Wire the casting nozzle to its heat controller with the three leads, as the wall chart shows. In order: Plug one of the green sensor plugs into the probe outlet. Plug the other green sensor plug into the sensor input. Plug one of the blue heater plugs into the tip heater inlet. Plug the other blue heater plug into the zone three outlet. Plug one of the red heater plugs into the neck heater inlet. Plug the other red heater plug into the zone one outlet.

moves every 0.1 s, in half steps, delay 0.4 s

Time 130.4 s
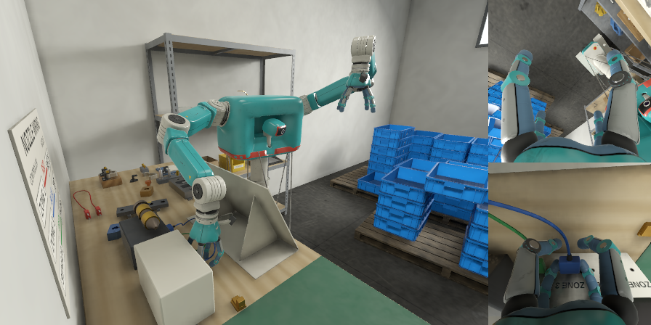C518 R469617387488599490486489402038t500475623i525500623m500527623r472500623e438534448 L603519478499600500412499452126t500573623i573500623m500427623r427500623e635491538

hold
hold
hold
hold
R501496502
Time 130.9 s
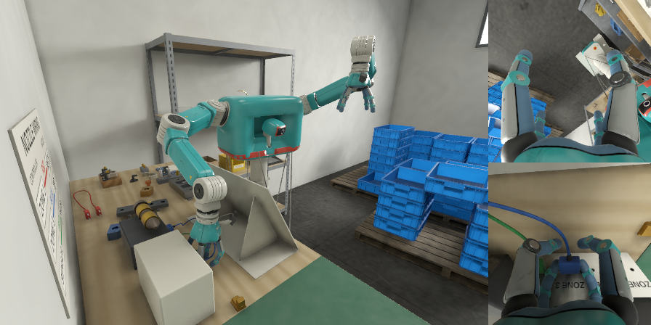C518 R469617387488599490486489402038t500475623i525500623m500527623r472500624e438534447 L603519477499600500412499452126t500573623i573500623m500427623r427500623e635491538

hold
R502494501
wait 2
R501496502t500495500i505500500m500469481r532500481
Rt500486500i514500500m500477486r524500486
Rt500479500i521500500m500487490r514500490
R502496501t500496500i503500500m500476486r525500486
R503494503t500498500i503500500m500483490r519500490
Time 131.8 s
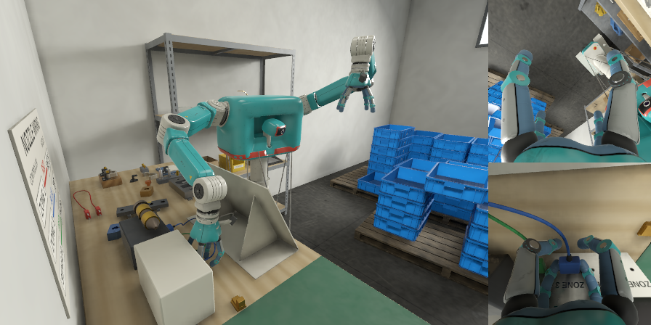C518 R469617387488599491485489402038t500475623i525500623m500527623r472500624e438534447 L603519477499600500412499452126t500573623i573500623m500427623r427500623e635491538

R505492505m500484492r517500491
R508492506m500486493r516500492
R508492506m500487494r514500494
R508492506m500489495r513500495
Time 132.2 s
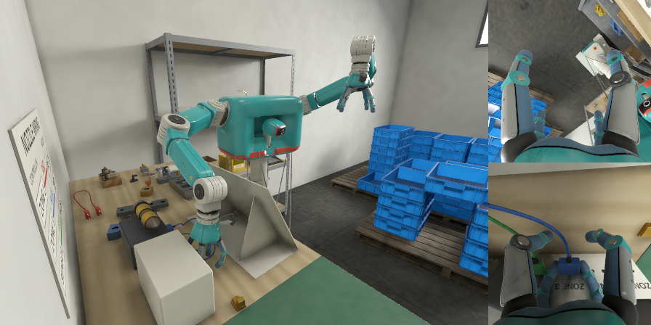C518 R469617387488599490486488402053t500461623i538500623m500528621r471500621e439534447 L603519477499600500412499452126t500573623i573500623m500427623r427500623e635491538

R508492506m500490496r511500496
Rm500492497r510500497
Rm500493497r508500497
R508492506m500495498r507500498
R510490507m500496499r506500499
R511484511m500498500r504500499
